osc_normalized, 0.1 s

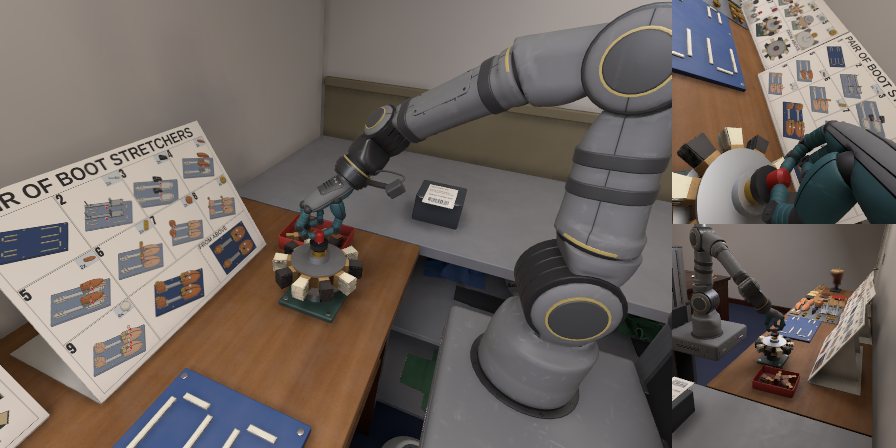R 418 -43 133, 4 2 -100, 78 63 4, 5, tips 13 27 89, 16 51 91, 5 38 53. Base. Camera 209 430 486, 30 -80 -53, -92 -38 6

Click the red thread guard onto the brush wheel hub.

[-0.007, -0.003, 0.000, 0.000, 0.000, 0.000, 1.00, 0.000, 0.000, 0.000, 0.000, 0.000, 0.000, 0.000, 0.000, 0.000, 0.000, 0.000, 0.000]
